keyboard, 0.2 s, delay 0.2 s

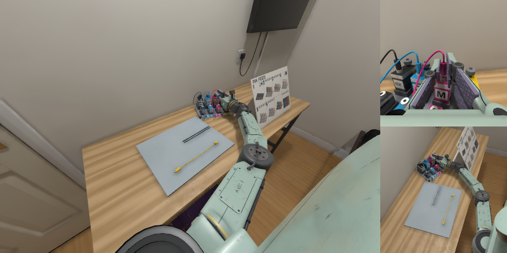R 195 407 807, -42 -2 91, 91 -2 42, 11. Base. Head -32 41. Camera 524, 0 66 75, 100 0 0

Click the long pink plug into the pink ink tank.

> f1 x4
